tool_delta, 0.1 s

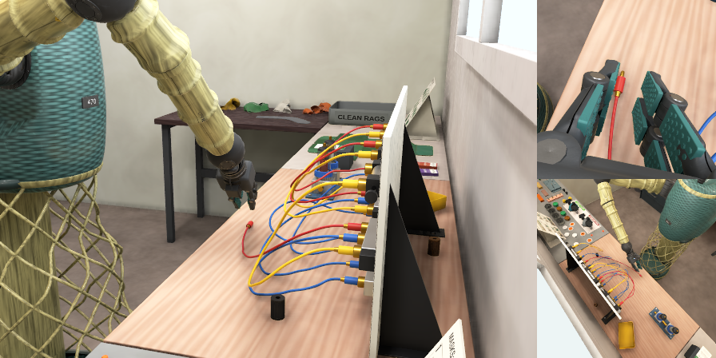R -57 428 1345, 16 70 69, 97 0 -22, 26. Camera 527, 0 27 96, 100 0 0

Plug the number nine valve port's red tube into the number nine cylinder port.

R499501509500500500500
